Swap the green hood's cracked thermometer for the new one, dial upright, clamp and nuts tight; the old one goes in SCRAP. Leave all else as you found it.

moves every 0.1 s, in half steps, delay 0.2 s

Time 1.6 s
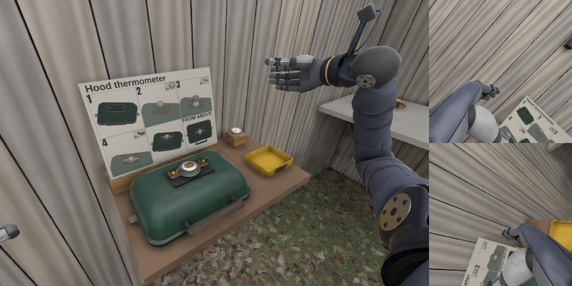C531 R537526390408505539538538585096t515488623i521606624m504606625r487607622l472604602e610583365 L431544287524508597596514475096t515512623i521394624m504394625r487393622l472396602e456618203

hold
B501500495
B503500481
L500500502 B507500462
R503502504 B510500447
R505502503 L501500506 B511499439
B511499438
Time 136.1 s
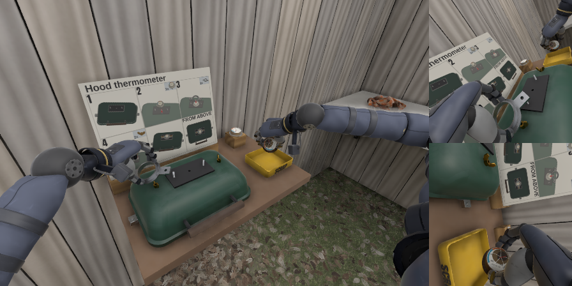C531 R552604413523585548410500543043t515516624i523573626m506574625r490543556l478541551e639557354 L453587359522591536477541412052t515486625i524420626m506417626r490457556l478458551e425577246

R500546498
R500526498
R500512498
hold
R500500500
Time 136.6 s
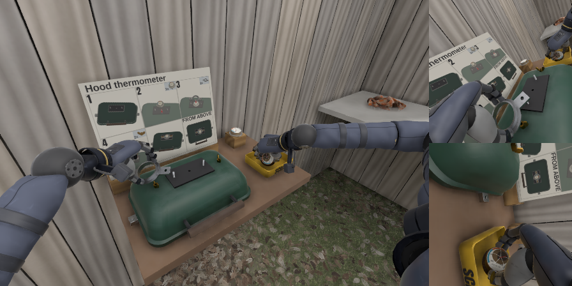C531 R552617413523585548410500543043t515516624i523573626m506574625r490543556l478541551e637558355 L453587359522591536477541412052t514486624i524420626m506416626r490457556l478458551e425577246

hold
Rt501511498i500494498m500496499
Rt500504500i500498500m500499500
Rt500499500i500501500m500501500
Rt500498500i500502500m500502500
Rt500497500i500503500m500503500
Rt500496500i500504500m500504500
Rt500491500i500512500m500511500r500500503l500499501
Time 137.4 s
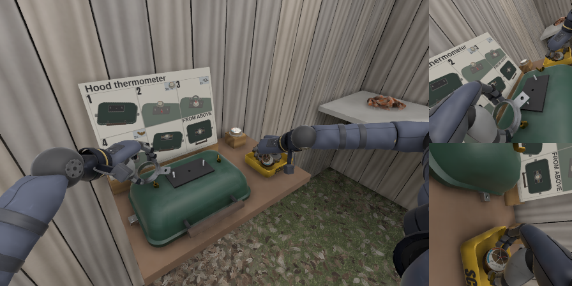C531 R552617413523584548410500543047t515514624i524575626m506576625r490543556l478541551e637558355 L453587359522591536477541412052t514486624i524420626m506416626r490457556l478458551e425577246

Rt500493500r500499504l500498505
Rr500498507l500499504
Rr500499504l500499503
R500494500r500501503l500500502
R500462500r500500502
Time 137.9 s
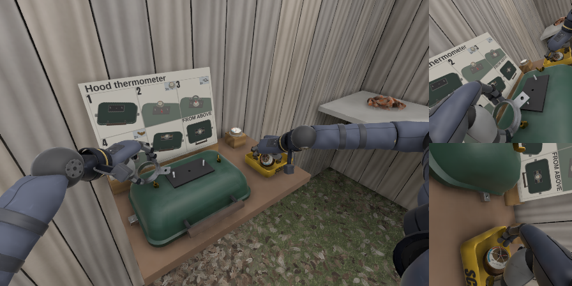C531 R552617413523585548410500543066t515506624i524587626m506587625r490541561l478540555e637558355 L453587359522591536477541412052t514486624i524420626m506416626r490457556l478458551e425577246

R498428500l501500502
R494416511498498500500
R484422527498494500500r500500502l501500502
R467450558496488501500r500500502
R450478583494482501500r500499501
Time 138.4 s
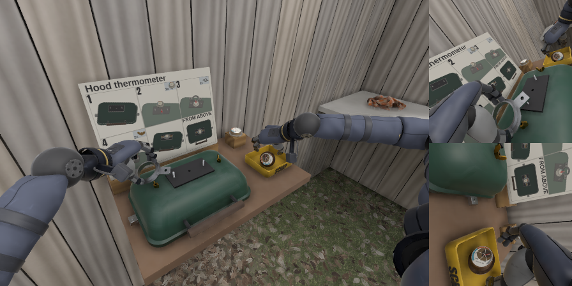C531 R551601416522585548409500541067t515506624i524587626m506587625r490541564l479540558e637556355 L453587359522591536477541412052t514486624i524420626m506416626r490457556l478458551e425577246

R444494594494478503500r500499501
R444498596494478503500 Lt502479497
R446498595494478503500
R446496593494480503500l500499501
R449498589496482503500
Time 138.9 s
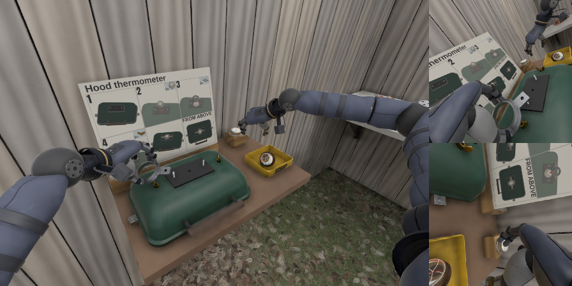C531 R538598438513588546403501526067t515506624i524588626m506588625r490540566l479540559e617549367 L453587359521591536477541412052t515486624i524420626m506417626r490457556l478458551e425577246

R454500582496482503500
R467500560498486502500
R484502527
R497500505502498500500
hold
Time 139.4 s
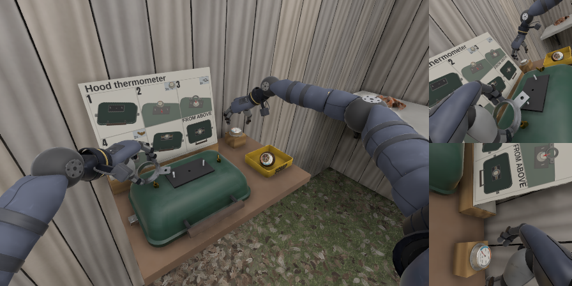C531 R526598457504590543401500511067t515506624i524588626m506588625r490540566l479539560e595552373 L453588360521591536477541412053t515486625i524420626m506417626r490457556l478458551e425577246

hold
R500526500
R500550498500498500500e500512502 Lt500479496
R502552498e500516502
R500534498
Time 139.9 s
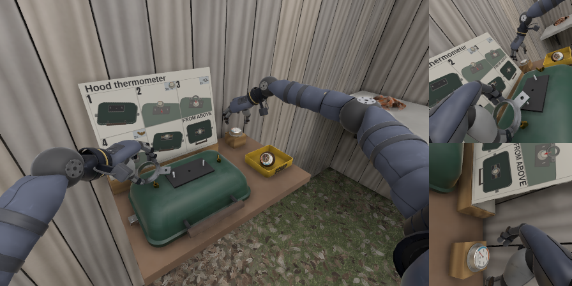C531 R525601457504590544401500510067t515506624i524587626m506588625r490540566l479539560e595554374 L453587359522591536477541412053t515486625i524420626m506417626r490457556l478458551e425577246

R500524498
R500514498
R502508500
R502502500
hold
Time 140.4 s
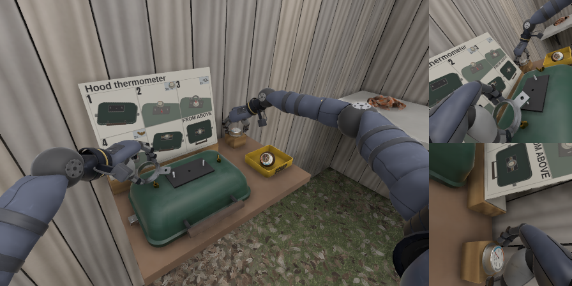C531 R525609457504590544400500509067t515506624i524588626m506588625r490540566l479539560e595557374 L453587359522591536477541412052t515486624i524420626m506417626r490457556l478458551e425577246

Rt500504500i500496500m500496500
Rt500505500m500495500
Ri500496500m500495500
Rt500504500i500496500m500495500
Rt500504500i500495500m500495500
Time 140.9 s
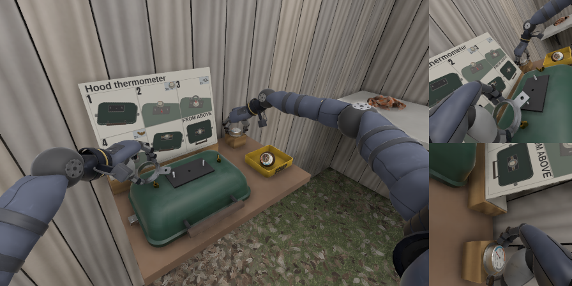C531 R526609457504590544400500509059t515510624i524584626m506583625r490540566l479539560e595557374 L453587359522591536477541412052t515486624i524420626m506417626r490457556l478458551e425577246

Rt500504500i500495500m500495500
Rt500504500i500495500m500495500
Rt500504500i500495500m500495500
Rt500504500i500495500m500495500
Rt500499500i500494500m500495500
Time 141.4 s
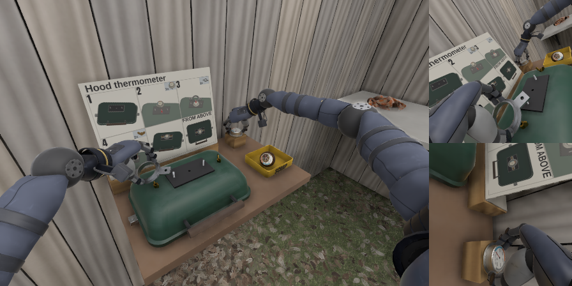C531 R526609457504590544400500509046t515515624i524577626m506576625r490540566l479539560e595557374 L453587359522591536477541412052t515486624i524420626m506417626r490457556l478458551e425577246

Rt500502500i500498500m500499500
Rt501509499i500497499m500497499r500500498l500501498
Rt501516498i499495499m500495498r500500497l501500497
Rt501516498i499494499m500494498
Rt501516498i499491499m500492498r500500497l501501497
Rr500500497l501500497
Rr500500497
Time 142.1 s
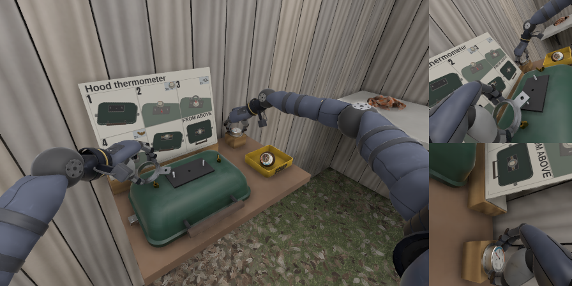C531 R526609457504590544400500509043t515517625i524575626m506574625r490540564l479539557e595557374 L453587359522591536477541412052t515486624i524420626m506417626r490457556l478458551e425577246

Rt501515497i499491498r500500497l500500498
hold
R500498500r500500497l500500498
R500484500
R500468500r499501498l500501498
R500448498
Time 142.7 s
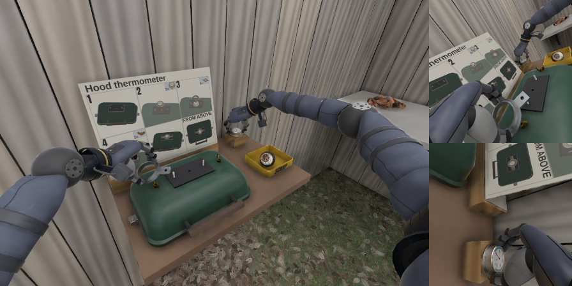C531 R526609457504590544400500509043t515517624i524575626m506574625r491540559l479539553e595556374 L453587359522591536477541412052t515486624i524420626m506417626r490457556l478458551e425577246

R499434494
R491428481r500501499l500501499
R480428465e515458492
R469430446e521454489
R463434431r500502499l500501500e521458489
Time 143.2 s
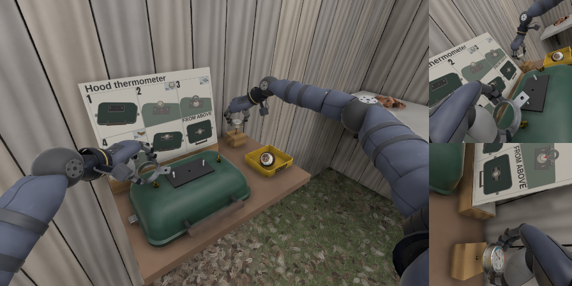C531 R524594455504590544400500509043t515516624i524575625m506574625r490541557l478541551e597549373 L453587359522591536477541412052t515486624i524420626m506417626r490457556l478458551e425577246

R457442420e519462489
R454450416
R452464412
R449478409 Lt499479496
R449488405e495474493
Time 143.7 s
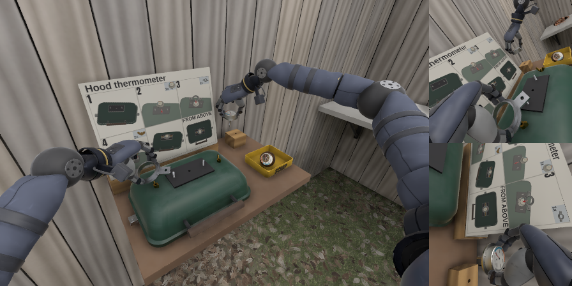C531 R512577432504590544400500509043t515516624i524575625m506574625r490543556l478542551e601539370 L453587359522591536477541412052t515486624i524420626m506417626r490457556l478458551e425577246

R447496405e489472494
R447500405e481474495
R449500405
R449500405500502500500
R447500405
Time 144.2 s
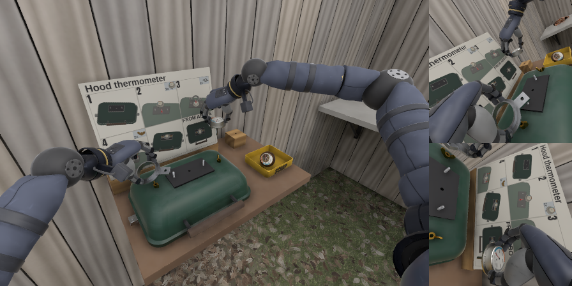C531 R499576410504590544400500509043t515516624i524575625m506573625r490543556l478542551e598532368 L453587359522591536477541412052t513486624i524420626m506416626r490457556l478458551e425577246

R447502405e455472495 Lt502480497i500505500
R449500405498500500500e450468492
R451504408e446472490
R455514418
R472530450
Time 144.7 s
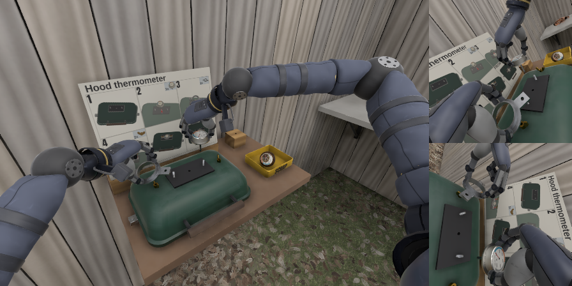C531 R485577384505590544401500510043t515516624i524575625m506573625r490543556l478542551e585525367 L453587359522591536477541412052t514486624i524420626m506416625r490457556l478458551e425577246

R491540481
R500530498
hold
hold
hold
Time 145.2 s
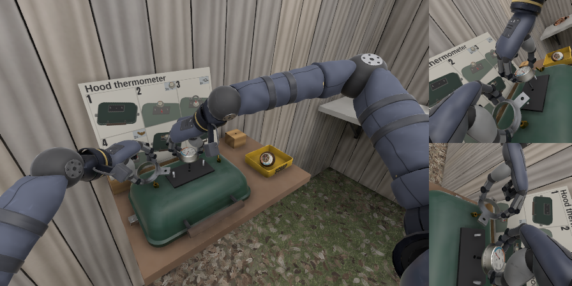C531 R480584375505590543401500510043t515516624i524575625m506573625r490543556l478542551e580526367 L453587360522591536477541412052t514486624i524420626m506417625r490457556l478458551e425577246

hold
hold
R502498502
R502498502
hold
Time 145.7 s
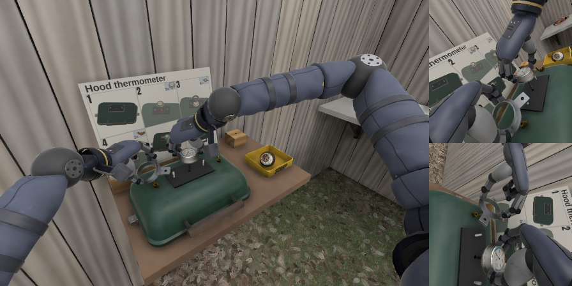C531 R480584375504590543401500510043t515516624i524575625m506573625r490543556l478542551e580526367 L453587359522591536477541412052t514486624i524420626m506417625r490457556l478458551e425577246

hold
R498502498
R496506499500498500500
R498510498 Lt502479496
R500512498
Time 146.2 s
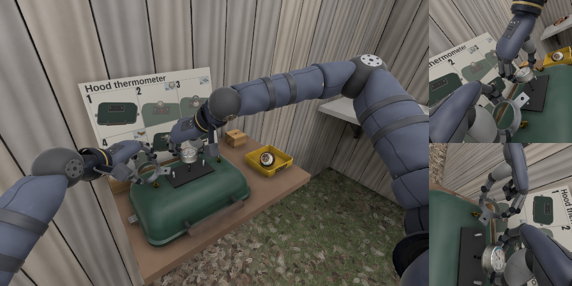C531 R480584375504590544400500510043t515516624i524575625m506573625r490543556l478542551e580527367 L453587359522591536477541412052t514486624i524420626m506417625r490457556l478458551e425577246

R500512498
R500510498
R500506498
hold
hold
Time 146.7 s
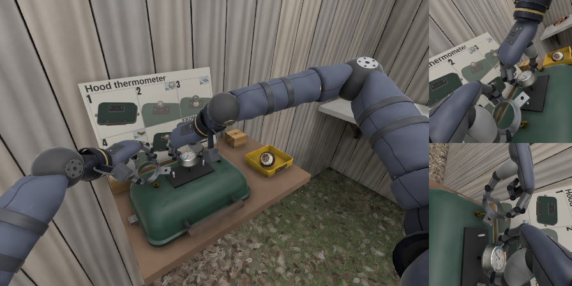C531 R480587375504590544400500509043t515516624i524575625m506573625r490543556l478542551e579528368 L453587359522591536477541412052t515486624i524420626m506416625r490457556l478458551e425577246

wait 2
R500516500
R500532500e494508503
R502540500
R502536500
R500528500
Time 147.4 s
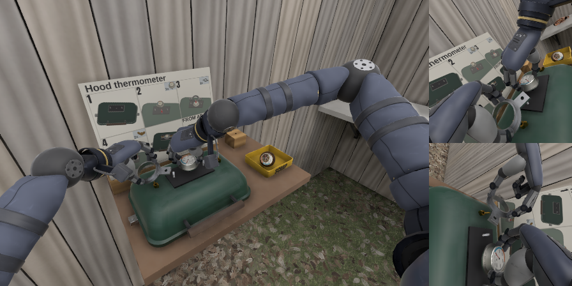C531 R480593375504590544400500509043t515516624i524575625m506573625r490543556l478542551e579530368 L453587359522591536477541412052t515486624i524420626m506416625r490457556l478458551e425577246

R500518500
hold
hold
R502502500t501512498i499494499m500495498
Rt500504500i500498500m500498500
Rt500499500i500501500m500501500
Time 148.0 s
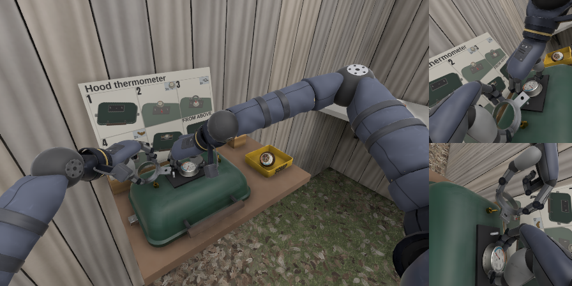C531 R480597375504590544400500509044t515515624i524575625m506574626r490543556l478542551e578532369 L453587359522591536477541412052t515486624i524420626m506416625r490457556l478458551e425577246

Rt500498500i500502500m500502500
Rt500497500i500504500m500503500
Rt500496500i500505500m500504500
Rt500491500i500512500m500511500r500498504l501498503
Rt500493500i500512500r500499504l500499503
Rt500496500i500511500r500498507l501498505
Ri500507499l500499503
R500494500i500503499r500500504
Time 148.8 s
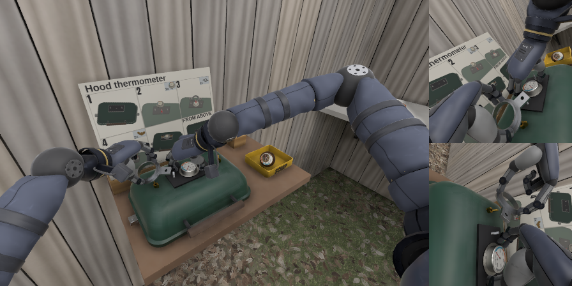C531 R480597375504590544400500509066t515507624i524589625m506586626r490541560l478541554e578532369 L453587359522591536477541412052t515486624i524420626m506416625r490457556l478458551e425577246

R500464500i500497500r500500502l500500502
R504438501500498500500t500505500i500494501m500496500r500500503l501499504 L504498501500498500500
R531450517488490498500t500512500i500486501m500488500e548486497 L520496509492488501500
R558476537475482498500i500487500m500488500 L535494519484478502500
R574492549469478499500t500511500i500489500m500488500 L545492527482472503500
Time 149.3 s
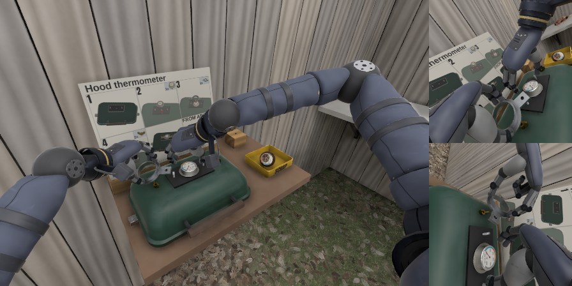C531 R482588376504591541400501506058t515511624i524585626m506583626r490540566l479539559e583529368 L454587360520591535481539410052t515486624i524420626m506416625r490457556l478458551e425575247

R577496551469476497500t500509500i500488500m500494500 L547494531483472505500
R572494547469476497500t500508500i500495500m500494500 L543494528483472505500e522456553
R570494544469476497500t500503500i500494500m500495500 L540492522481470505500
R570492544469476497500i500498500m500499500 L540492522480470503500
R568494544471478498500t501503499i500495499m500498499r500500499l500501499e518522501 L545494527482472503500
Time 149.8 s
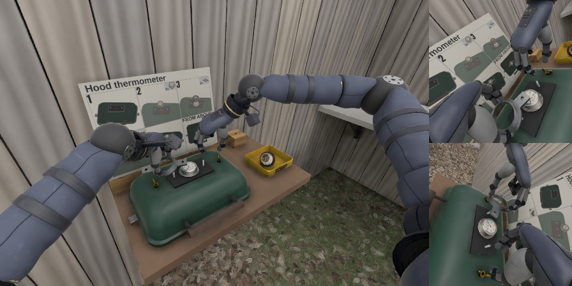C531 R502587388500599514401502485030t515525624i524570626m506569626r490540566l479539560e602540370 L465586367509597522504522403052t515486624i524420626m506416625r490457556l478458551e430565261

R543498528482486499500t500502500i500498500m500499500r500499500 L543496528483472505500t500480496i499506499
R513498508t501505499i500497499m500496499r500500499l500500499 L542494526481472505500
Rt501509498i499496499m500495498r500500497l500500498 L540494522481472505500
Rt500499500i500501500m500501500r499500500l500500501 L536498521483474505500
Rm500502501r500500501l500500501 L527514516488482502500
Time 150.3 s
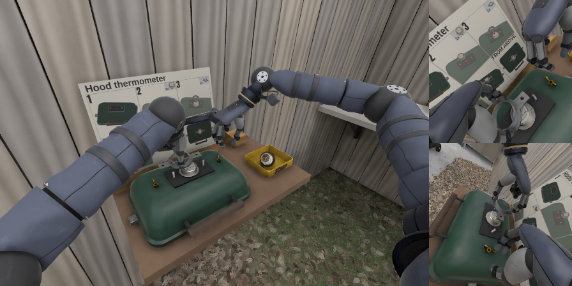C531 R511586393500600500403500474021t516530623i524565625m506565624r490540565l479539559e605543370 L477585373502600506530505405052t515486624i524420626m506417625r490457556l478458551e444556278

L516530510496492501500
L505524503
L500508500500500500500
hold
hold
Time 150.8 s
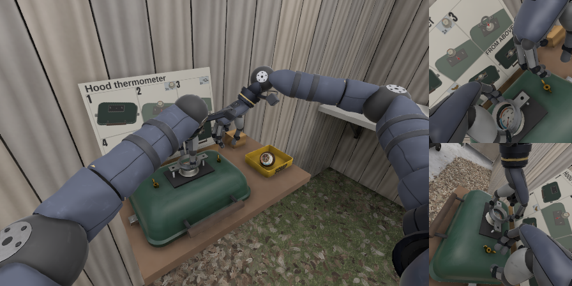C531 R511586393500600500403500474026t515526624i524567625m506567625r490540566l479539559e605543370 L480589376501600501538500407052t515486624i524420626m506417625r490457556l478458551e450556283

hold
R500500500 L498498498
L498498498
R500500498
hold
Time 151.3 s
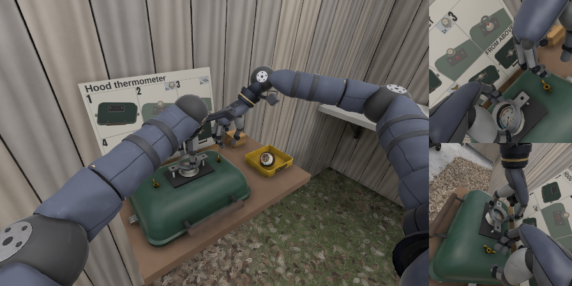C531 R511586393500600500403500474026t515526624i524567625m506567625r490540566l479539559e605543370 L480589376501600501538500407052t515486624i524420626m506417625r490457556l478458551e450556283

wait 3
L500502498
L500508498
L500514500
L498516500
L500516500
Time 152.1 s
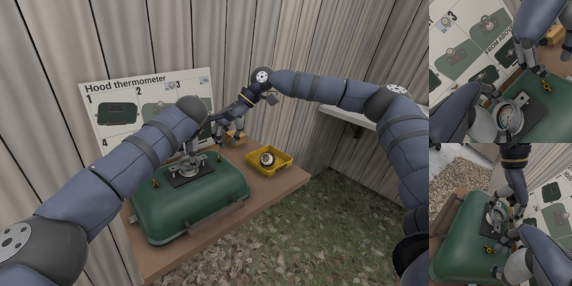C531 R511586393500600500403500474026t515526624i524567625m506567625r490540566l479539559e605543370 L480591375501600501538500407052t515486624i524420626m506417625r490457556l478458551e450557282

L500516498
L500518498
L500518500
L500512500
hold
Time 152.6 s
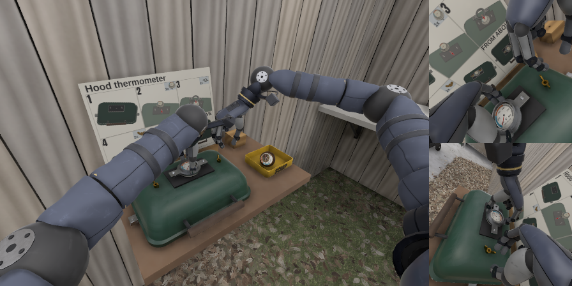C531 R511586393500600500403500474026t515526624i524567625m506567625r490540566l479539559e605543370 L480596375501600501538500407052t515486624i524420626m506417625r490457556l478458551e450560282

hold
Lt500489499i500502500m500508498
Lt500501500i500501500m500501500
Lt500502500i500498500m500498500
Lt500503500i500497500m500497500
Lt500503500i500496500m500495500
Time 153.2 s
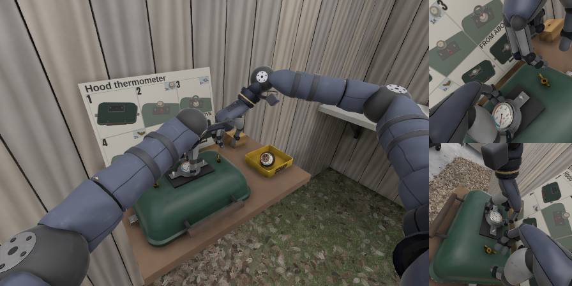C531 R511586393500600500403500474026t515526624i524567625m506567625r490540566l479539559e605543370 L480597375501600501538501407054t515487624i524419626m506417625r490457556l478458551e449560282

Lt500507500i500494500m500495500r500501502l500501501
Lt500505500i500495500m500498500r500504504l501503503
Lm500501500r500501505l501502505
Lr500501503
Lr500500506l500500502
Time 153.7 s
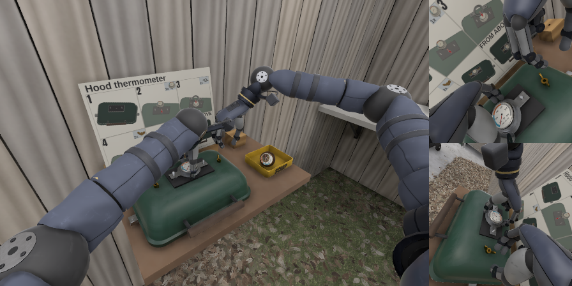C531 R511586393500600500403500474026t515526624i524567625m506567625r490540566l479539559e605543370 L480597375501600501538500407067t515494624i524413626m506411625r490459558l478460553e449560282

R485510492t500501500i500499500 L500482500l500500502
R461530482 L498448498r500501505e502466500
R456536479500502500500 L493440495500508500500t500490500i500508500m501508500r500500502l500500504
R476520488 L484460488500522500500t500487500i500511500m501512500
L479482485500532500500t500488500i500511500m500512500
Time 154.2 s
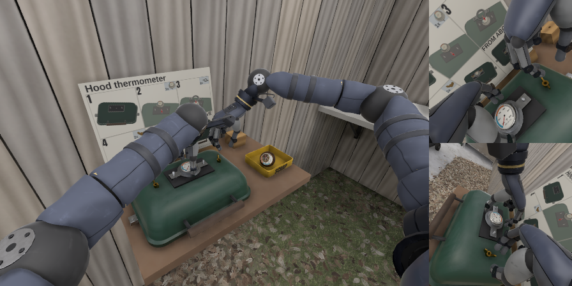C531 R506590391500600500403500474025t515527624i524567625m506567625r490540566l479539559e601544371 L480590375500600501537501407066t515494624i524412626m506413625r490460566l478461557e449555282

L479494483500536500500t500490500i500512500m500512500
L479498483500538500500t500491500i500511500m500505500
L475500484500540500500t500492500i500506500m500505500
L473502484500540500500t500498500i500504500m500504500
R500500498 L475500482500538500500m500501500
